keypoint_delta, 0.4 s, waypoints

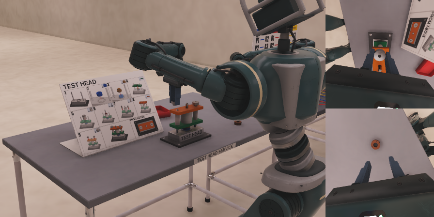R 340 519 1753, 0 100 0, 23 0 -97, 49. L 51 444 1532, 0 100 0, -51 0 86, 28. Base. Camera 628, 0 30 95, 100 0 0

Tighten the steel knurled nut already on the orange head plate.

R524556517472500483531499514 L511514514515500477486501525 B500500500
